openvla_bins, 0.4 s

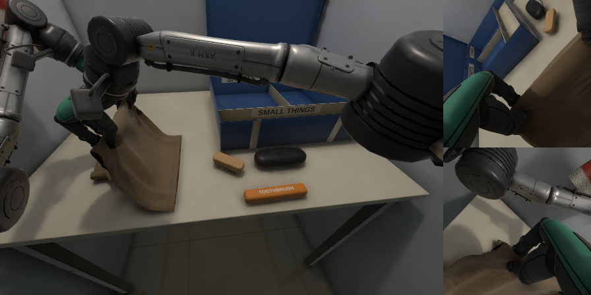R -247 -8 342, -11 62 78, -99 -2 -12, 2, tips 15 32 124, 22 49 125, 6 49 127, -13 48 123, -28 49 110. L -278 -128 480, -3 59 81, -98 13 -13, 1, tips 20 -35 124, 21 -53 126, 8 -50 126, -12 -48 122, -28 -49 109. Base. Head 0 22. Camera 374, 0 -75 -66

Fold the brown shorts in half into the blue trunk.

140 95 112 136 122 131 0 128 128 128 128 128 128 128 128 128 128 128 128 128 128 128 135 96 112 145 123 125 0 128 128 128 128 128 128 128 128 128 128 128 128 128 128 128 128 128 128 128 128
